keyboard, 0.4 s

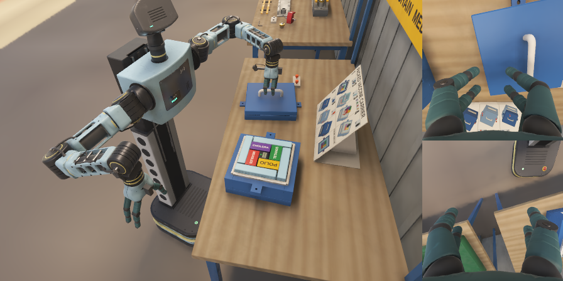R -273 728 475, 0 100 0, 51 0 86, 112, tips 19 -66 131, 19 66 131, -19 66 131, -19 -66 131. L 220 814 1168, 0 100 -1, 32 1 95, 42, tips 19 29 131, 19 -29 131, -19 -30 131, -19 29 131. Base. Camera 991, -7 70 71, 100 10 0

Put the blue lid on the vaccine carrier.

L> d15 f8 w72 q7 x1
